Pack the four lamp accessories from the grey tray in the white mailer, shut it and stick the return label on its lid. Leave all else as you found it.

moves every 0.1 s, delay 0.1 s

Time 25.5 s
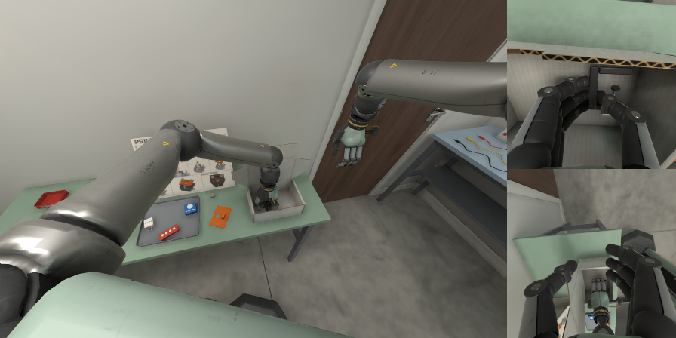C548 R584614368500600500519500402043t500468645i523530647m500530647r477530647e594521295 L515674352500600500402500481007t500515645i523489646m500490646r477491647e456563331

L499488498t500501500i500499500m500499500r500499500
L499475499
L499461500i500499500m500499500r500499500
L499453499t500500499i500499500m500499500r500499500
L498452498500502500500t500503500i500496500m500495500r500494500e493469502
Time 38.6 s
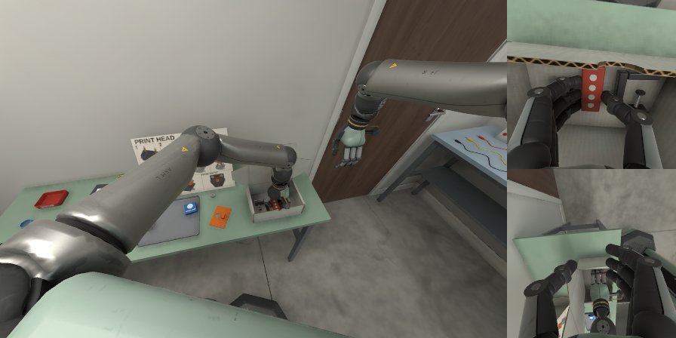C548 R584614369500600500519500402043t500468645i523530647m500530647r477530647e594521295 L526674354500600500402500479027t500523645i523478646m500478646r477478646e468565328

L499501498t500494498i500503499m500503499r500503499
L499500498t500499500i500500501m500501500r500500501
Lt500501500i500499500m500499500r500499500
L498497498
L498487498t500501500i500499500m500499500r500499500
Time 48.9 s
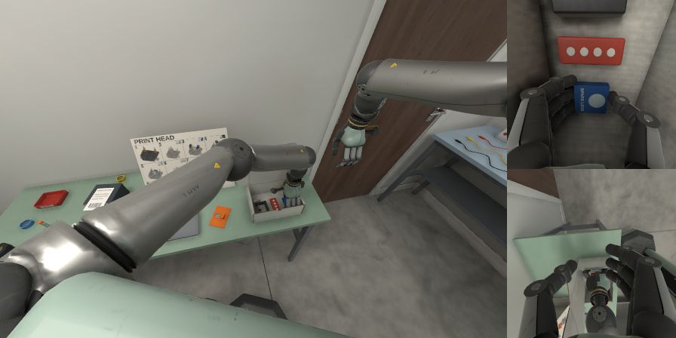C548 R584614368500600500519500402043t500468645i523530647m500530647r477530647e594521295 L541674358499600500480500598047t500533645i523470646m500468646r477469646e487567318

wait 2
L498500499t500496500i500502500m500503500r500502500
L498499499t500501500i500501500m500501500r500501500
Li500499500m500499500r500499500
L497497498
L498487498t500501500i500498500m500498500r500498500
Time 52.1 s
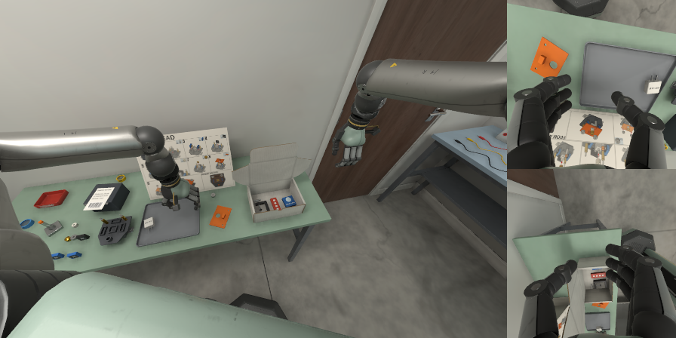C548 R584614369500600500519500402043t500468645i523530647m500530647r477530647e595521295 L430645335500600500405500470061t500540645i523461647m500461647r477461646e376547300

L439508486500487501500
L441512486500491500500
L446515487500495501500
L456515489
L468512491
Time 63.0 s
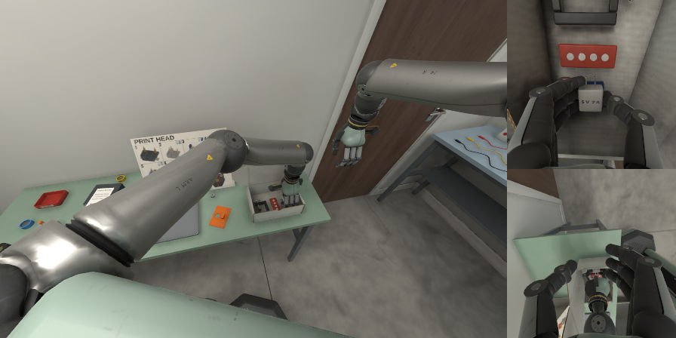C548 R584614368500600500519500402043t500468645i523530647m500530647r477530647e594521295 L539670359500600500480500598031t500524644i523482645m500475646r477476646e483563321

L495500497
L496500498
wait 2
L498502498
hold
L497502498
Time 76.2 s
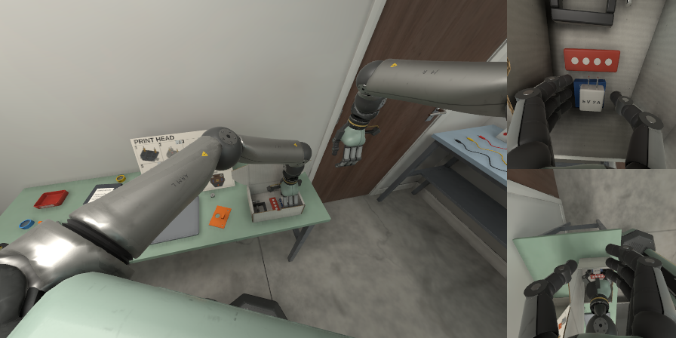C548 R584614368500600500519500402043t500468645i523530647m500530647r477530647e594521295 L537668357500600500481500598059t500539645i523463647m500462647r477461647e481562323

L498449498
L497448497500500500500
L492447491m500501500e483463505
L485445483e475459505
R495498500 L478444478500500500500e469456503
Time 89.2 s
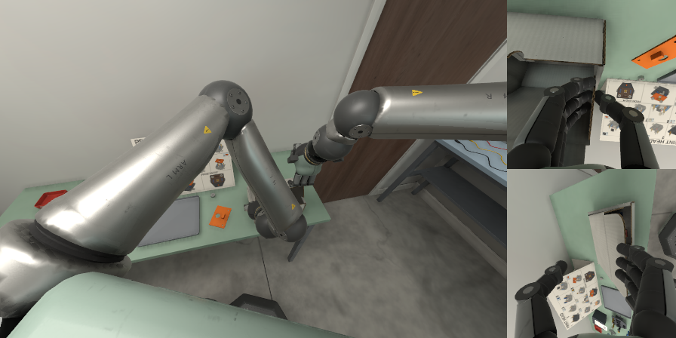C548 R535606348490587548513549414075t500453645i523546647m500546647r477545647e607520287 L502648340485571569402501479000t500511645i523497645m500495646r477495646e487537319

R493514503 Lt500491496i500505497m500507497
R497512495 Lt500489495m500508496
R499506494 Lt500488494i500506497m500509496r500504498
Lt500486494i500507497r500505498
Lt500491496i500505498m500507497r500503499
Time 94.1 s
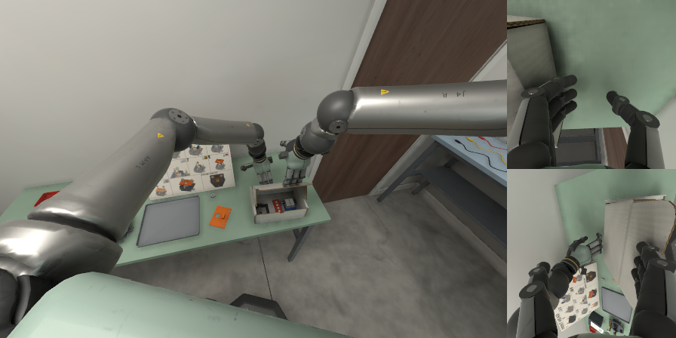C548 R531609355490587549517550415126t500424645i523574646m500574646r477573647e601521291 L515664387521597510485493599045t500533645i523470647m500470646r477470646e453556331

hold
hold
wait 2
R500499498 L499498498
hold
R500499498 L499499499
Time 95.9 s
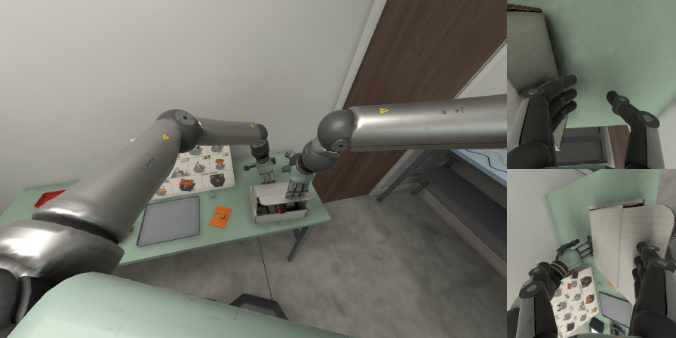C548 R534616347494587548511549413126t500424645i523574646m500574646r477574647e603524291 L518664386522597509490493599045t500533645i523470647m500470646r477470646e456557331

R501536484495500499500e499518507
R501538486494500499500e498522508 L500499499500501500500
R501540490492500499500r500502498e495523509 L499499499
R500541493491500499500
R500541496490500499500
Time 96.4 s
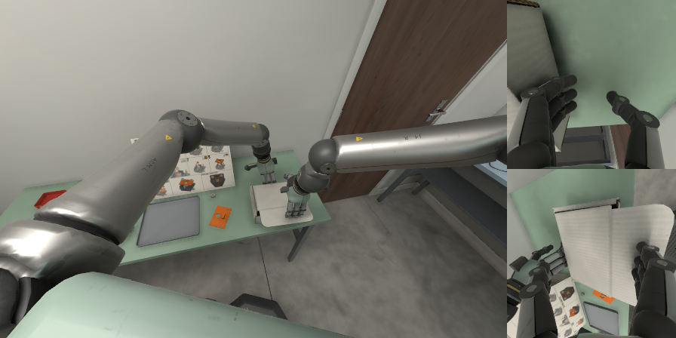C548 R535636339495592538511538408126t500424645i523574646m500574646r477573647e601534295 L520664386522597508492494600045t500533645i523470647m500470646r477470646e458557331

R500540497488500499500
R499532498489500499500i500501500r500500501
R499522499493500499500r500499501
R499515499500500500500
R500510500506500501500m500499501r500497501
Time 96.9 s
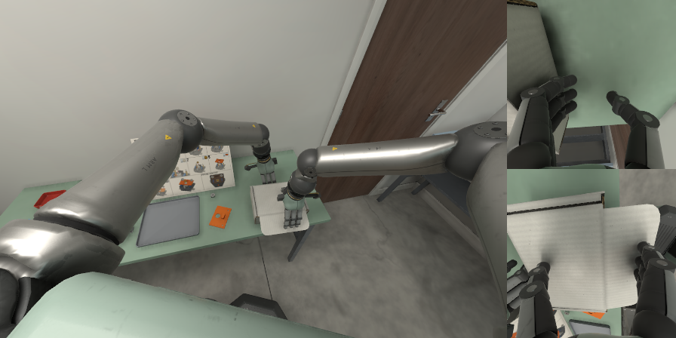C548 R535656338497598519512519403126t500424645i523575646m500575646r477576646e596546300 L520664386522597508492494600045t500533645i523470647m500470646r477470646e458557331

R500507499509500501500
R500507498509500501500r500497501
R501505493507500501500i500499501r500498501
R502503487506500501500m500498501
R502501483t500502501i500498501e506501498
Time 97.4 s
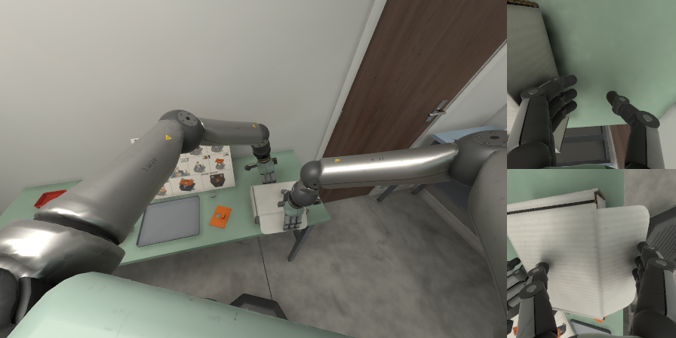C548 R535659336496595531512531406126t500423644i523575646m500575646r477574646e598549299 L520664386522597508492494600045t500533645i523470647m500470646r477470646e458557331

R502500482503500500500t500501501r500499501e504499498
R501499488
R499498496
R498498505i500500499m500501500r500501500
R498498512501500500500
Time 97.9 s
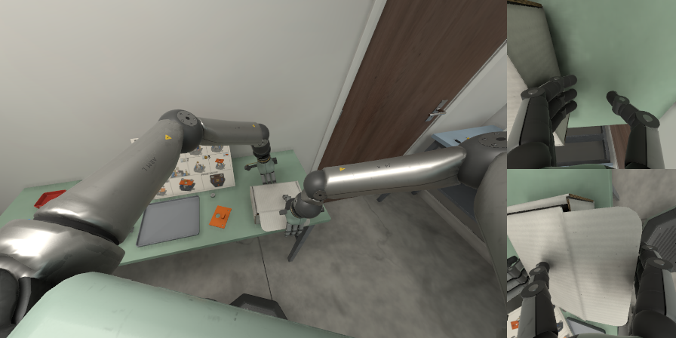C548 R536659331496594534512534407126t500424645i523573647m500573647r477573647e600549298 L520664386522597508492494600045t500533645i523470647m500470646r477470646e458557331

R498497514502500500500 Lr500499501
R498495514505501501500i500501500
R497490514509501501500t500501500m500497501r500496501
R498485514513501502500m500495501r500494502 Lm500497501
R497478515514501502500m500494502r500493502 Lm500496501r500496500
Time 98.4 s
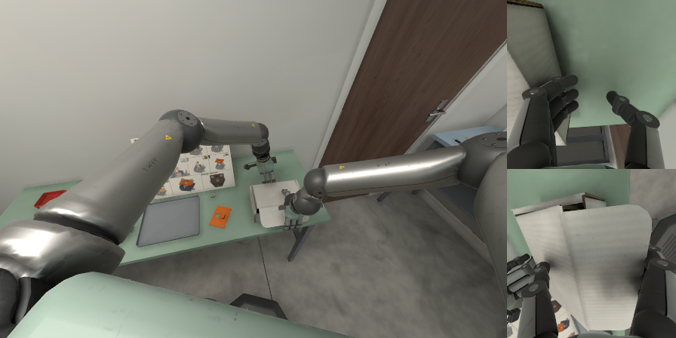C548 R535657337495591542512542410126t500425645i523576646m500577645r477578645e600549298 L519663387522597508492494599043t500533645i523471647m500472646r477472647e458557331

R498473515514501502500i500498501r500494502 Li500497500m500495501r500495500
R497469514513500502500t500499500i500498501r500495502
R497469513511500501500i500498501m500497501r500496502e502486498 Lm500496500r500494500
R498476516510501501500i500498501m500497501
R497485518509501501500 Lm500497499
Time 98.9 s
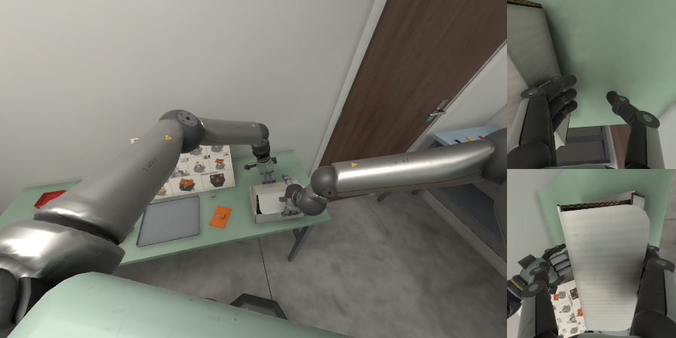C548 R534642345492579561510562422126t500424645i523574647m500573647r477573647e604544296 L519664387522597508492494600046t500533645i523469647m500469647r477470647e458557331

R498496521508500501500m500499501r500498501 Li500501500
R497505523506500501500 Li500501500
R497512524r500499501 Lm500498500r500496500
R496516523i500501500m500501500 Lm500499500
R498514515r500501500
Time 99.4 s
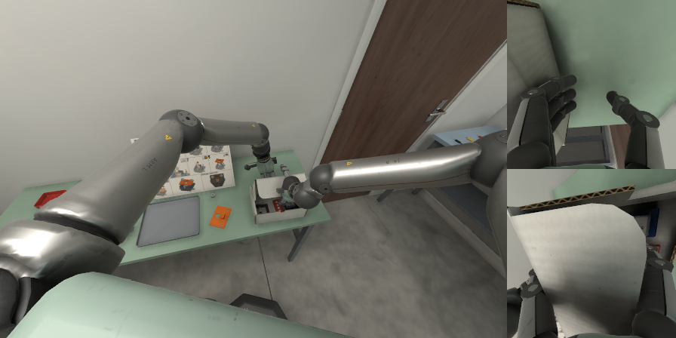C548 R533643356491572569509569428126t500423644i523573647m500572648r477572647e603546296 L519664387522597508492494599046t500533645i523469647m500468646r477469647e458557331

R500513505t500506503
R501507496496501499500t500509504
R502501489494501499500t500511505e498495501 Lm500495501
R502495484491500499500t500511504i500500499m500500499e499488500 Lr500493501
R502492480489500498500t500509503r500500499
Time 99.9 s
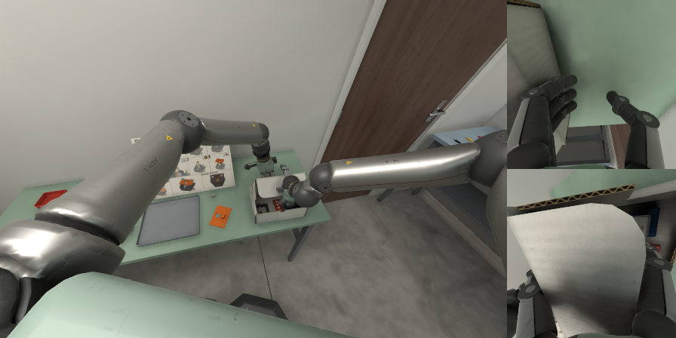C548 R533643356491574567509567427126t500423644i523574647m500573647r477573647e603546297 L520663387522597507492494600047t500533645i523470647m500468647r477469646e458557331

R503494474487501498500t500506502m500501499r500501499 Lm500501500
R503499469485501498500t500499500m500501500
R503503469484500498500t500496499 Lm500502500r500499500
R503503473485500498500t500496499 Lr500501500
R502499479489500498500t500497499
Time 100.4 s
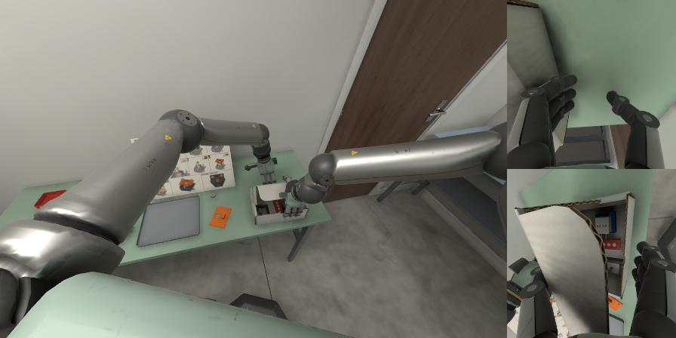C548 R535642343493587548511548413126t500427646i523574646m500574646r477574646e603541296 L520664386522597508492494600047t500533645i523470647m500468647r477466647e458557331

R501493484493500498500t500498499 Lr500502500
R501483488499500500500t500498500i500500501 Lr500503500
R500475491504500501500
R501482495504500500500t500501500e502488496
R500493498i500499500
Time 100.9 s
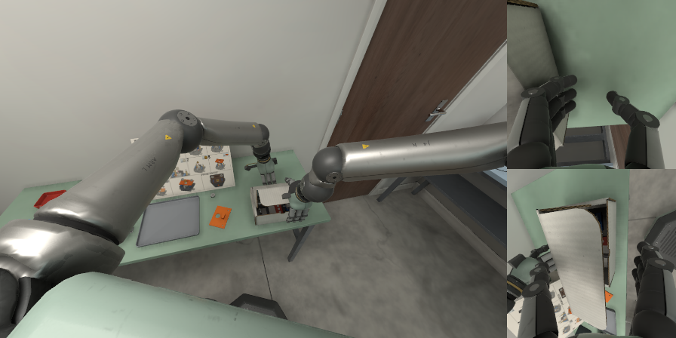C548 R536636334494591541511541410126t500422645i523575647m500574647r477574646e604535294 L520664386522597508492494600046t500533645i523470647m500469647r477468647e458557331

hold
R499500500
hold
hold
R502494495501500500500t500504500i500497500m500497500r500496500 L500499497
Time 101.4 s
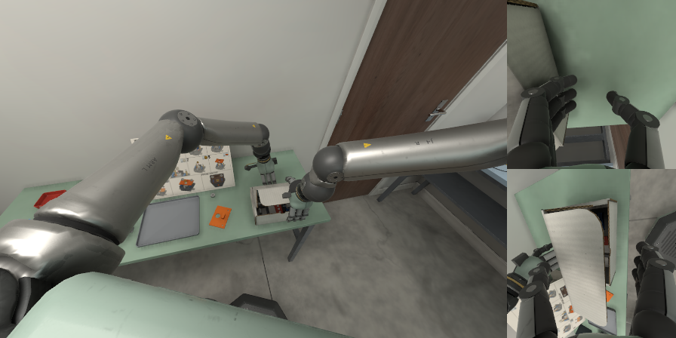C548 R536635334495591542511542410126t500425645i523574647m500574647r477574646e603533294 L520664386522597508492494600046t500533645i523470647m500469647r477469647e458557331

R504488492502499500500t500507500i500493500m500493500r500493500 L500499497
R503486492503499500500t500510500i500491500m500491500r500490500 L500499497
R501486494503500501500t500511500i500490500m500490500r500490500 L500498496501499500500
R500485496502500501500t500509500i500490500m500490500r500490500 Lr500501499
R499485498502500500500t500507500i500489500m500489500r500490500 L500499497
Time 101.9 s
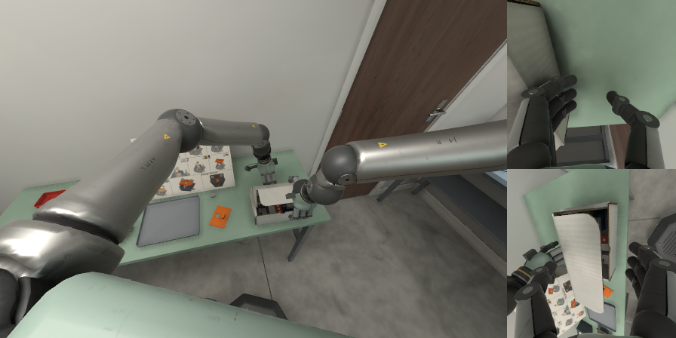C548 R537629332493589545512546412108t500436645i523562647m500562647r477561647e606531291 L520664385522597509492493599046t500533645i523470647m500469647r477469647e457556331

R499486498502500500500t500506500i500489500m500489500r500489500 L500500496
R499485498502500500500t500506500i500489500m500489500r500489500
R500486500502500500500t500507500i500489500m500489500r500488500
R499488502502500500500t500508500i500489500m500489500r500488500 L499499498500499500500
R499489503t500509500i500491500m500490500r500495500
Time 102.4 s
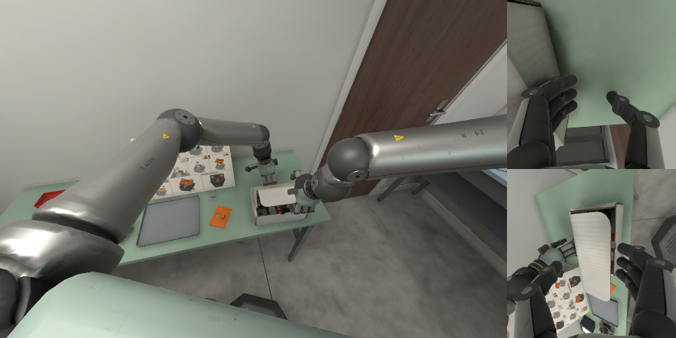C548 R537621332493587548512549414082t500445646i523545647m500545647r477545647e607526289 L520664384522597509491493599045t500533645i523470647m500470647r477470646e457556331

R499489503501500500500t500509500i500495500m500496500r500495500 L500499498500500500500m500500499r500499500
R498491504t500510500i500497500m500497500
R498494505501500500500t500510500
R498495505502500500500t500501500i500497500m500496500r500498500e499497500 Lm500499500
R499495505t500499500i500499500m500499500r500499500
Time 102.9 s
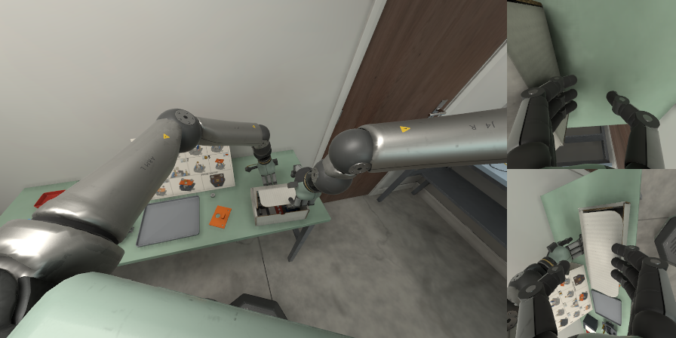C548 R537617335493586550512551415062t500458646i523538647m500538647r477538647e607524288 L520664384521597508491493599045t500533645i523470647m500470646r477470646e457556331

R499497504t500502500
R499500504t500504499i500498499m500499499r500498499 Lm500499501
R498502504t500511498i500495499m500495499r500495499
R498503504t500501500i500501500m500501500r500501500 Lm500499501
R499503503t500499500r500502500 Lm500499500
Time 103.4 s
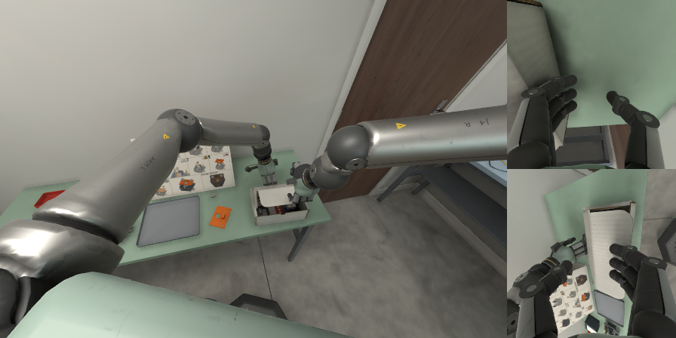C548 R536617338493586551512551415054t500463645i523535646m500535646r477535646e606523289 L520664384521597508491493599046t500533645i523470647m500469647r477470646e457556331

R499504502t500498500
R499505502r500501500 Lm500500499r500499501
R499505501
R499506501
R499508501
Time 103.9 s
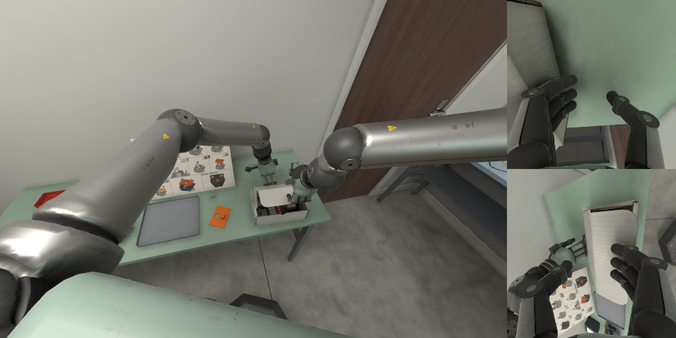C548 R536620340493586551512551415058t500461645i523537647m500537647r477537646e606526290 L520664384522597508491493599045t500533645i523470647m500470646r477469647e457556331

R499512501499500500500 Lm500499501
R499515500498500500500
R499516501497500500500
R499517502496500499500 Lr500501499
R499517504494500499500
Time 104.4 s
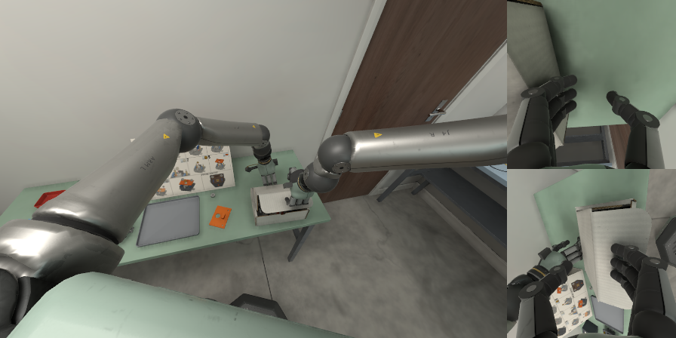C548 R536628341493588548512548413058t500461645i523537647m500537647r477537646e605530292 L520664384521597508491493599046t500533645i523470647m500469647r477469647e457556331

R498517506492500499500 L499499499
R498514510491500499500
R498511512491500499500m500499500e487502508
R497508513492500499500e484501509
R497507514492500499500e485505509 Lm500500499r500499500
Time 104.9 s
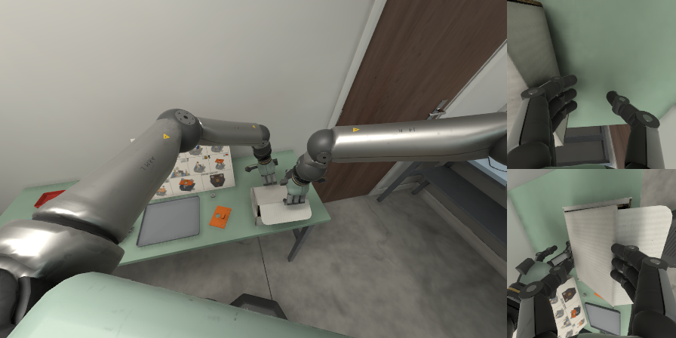C548 R535636346495594533513533406060t500461645i523539647m500539647r477537646e600534296 L520664384521597509491493599045t500533645i523470647m500469647r477470646e457556331

R497506513492500499500
R497505511493500499500i500495500m500493500
R497503508496500500500i500492499m500490499 Lr500496501
Ri500489499m500487499 Li500499500m500496501r500495501
Ri500487499m500485499 Lr500494501
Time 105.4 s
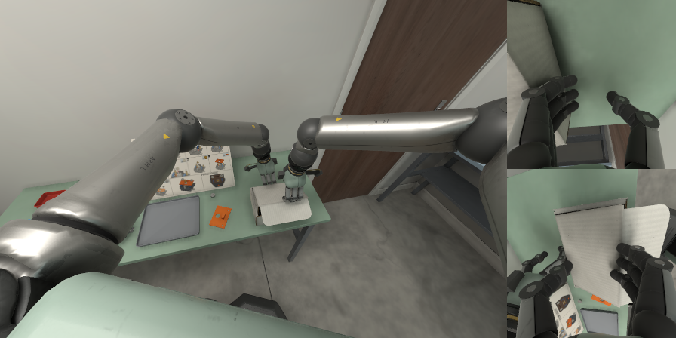C548 R535639350498598518514518403068t500461645i523546647m500547647r477537646e593535300 L520663385522597509491493599043t500533645i523470647m500472646r477473646e457556331

R497500503i500485499m500483499 Lm500495501
R497500503503501501500i500484499m500482499 Lr500493501
Ri500483499m500480499 Li500498500
Ri500483499m500479499 Lm500495500r500492501
Ri500483498m500479498 Lr500492500
Ri500483498m500479498 Lr500491500
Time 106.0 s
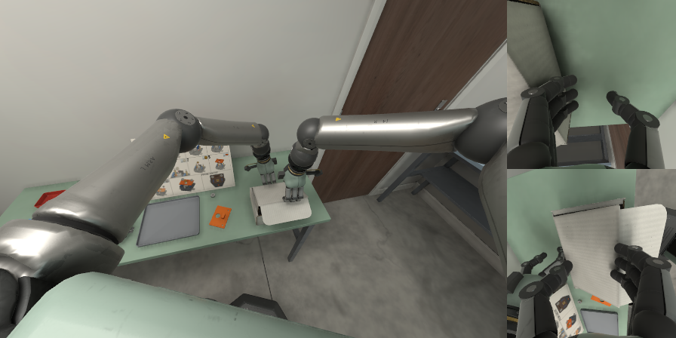C548 R535639350498598518514518403064t500461645i523542647m500543647r477537646e592536300 L519663386522597509491493599044t500533645i523470647m500471647r477472647e457556331

R496499504t500496500i500486498m500482498r500503500 Lm500494500
R496497502504500502500t500493500i500490499m500486499r500507500 Lr500490500
R497494499505499502500t500490500i500495500m500490500r500510500
R498491496506499501500t500488500i500501501m500496501r500512500 Lm500494500r500489500
R499491492505500501500t500488500i500507501m500502501r500517500 Li500501500
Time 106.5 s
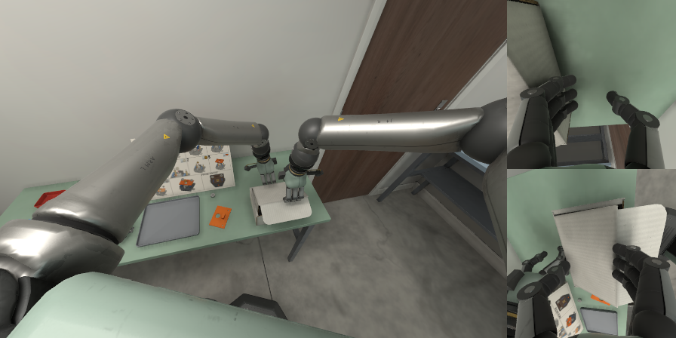C548 R535637349497598520515520403067t500456645i523540647m500541647r477541646e594535299 L519663385522597508491494599045t500533645i523469647m500469647r477471647e457556331

R500492488504501501500t500488500i500514500m500507501r500520499
R502494485504500501500t500488500i500519500m500514501r500513500 Lm500502500r500495500
R503498482503500500500t500487500i500519499m500520499r500509500 Lm500504500r500499500
R502501481502500500500i500516499m500519498r500508500 Lr500501500
R502504482t500487500i500512499m500517498r500509500 Lr500502500
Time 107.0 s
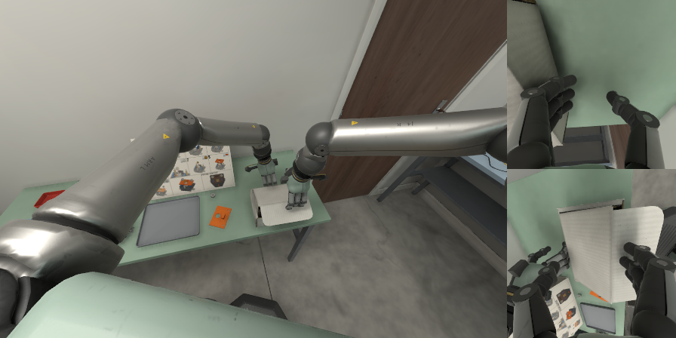C548 R536634343496596526514527405099t500439645i523559648m500555648r477563646e599533296 L520664384522597508491493599048t500533645i523469647m500467647r477463647e457556331

R502506482t500489500i500509500m500513499r500507501 Lr500503500
R502508483i500506500r500505501 Lr500504500
R502510484r500502500 Lr500505500
R501511487
R501511490499500500500
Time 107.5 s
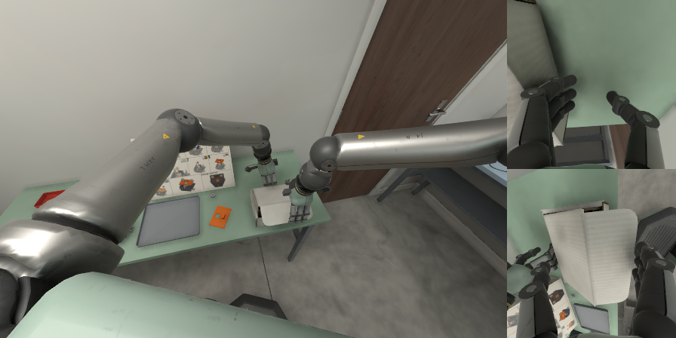C548 R537638333496596527514527405126t500425645i523574647m500574646r477574647e602535295 L520664384522597508491493599046t500533645i523469647m500469647r477467647e457556331

R500512493
R500511497499500500500
R500510500
R499509503498500499500e495505504
R498506504e494502504
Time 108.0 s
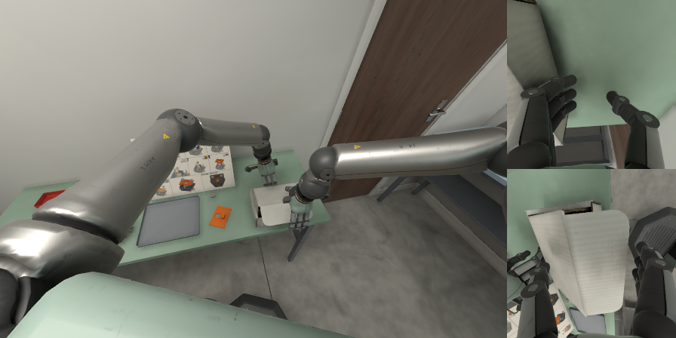C548 R537645331496597525514526404126t500424645i523574647m500574646r477574646e603540296 L520664384521597508491493599046t500533645i523469647m500469647r477469647e457556331

R498502503e497501502
R499500502e499502501
R499499502e499501501
Re498500501
hold
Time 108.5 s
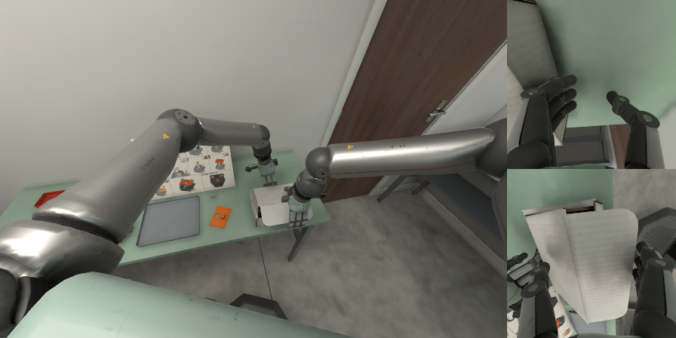C548 R537647333497597524514524404126t500424645i523574647m500574646r477574646e601540297 L520664384522597509491493599046t500533645i523469647m500469647r477469647e457556331

hold
R500498499
hold
hold
R500496499
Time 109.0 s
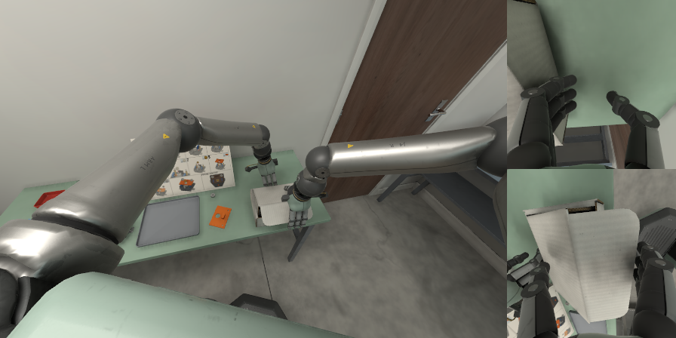C548 R537646333497597524514524404126t500424645i523574647m500574646r477574646e601540297 L520664384521597509491493599046t500533645i523469647m500469647r477469647e457556331

R499493499
R499493501
R499494503
R498497505
R498499507
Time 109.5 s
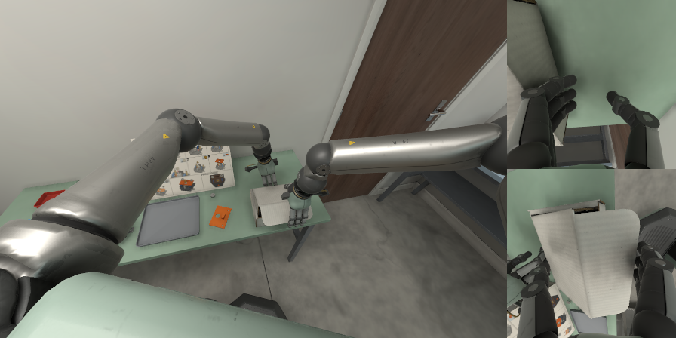C548 R537644334497597524514524404126t500424645i523574647m500574646r477574646e601538297 L520664384521597509491493599046t500533645i523469647m500469647r477469647e457556331

R498500510
R497501512r500499501
R497502513
R497502513m500499501r500498501
R497501514501500501500m500498501r500497501
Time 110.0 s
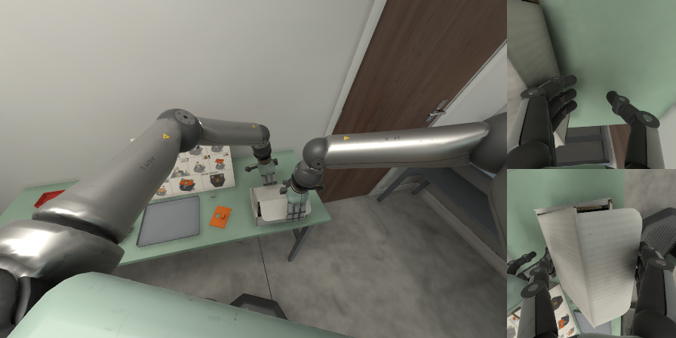C548 R536645340497597524515524404126t500424645i523575646m500575646r477576646e598539298 L520664384522597508491493599046t500533645i523469647m500469647r477470647e457556331

R497500514502500501500
R498500514503500500500m500497501r500496501 Lr500499500
R498500513504500500500i500498500
R498499512505500501500r500496502
R498499511505500501500
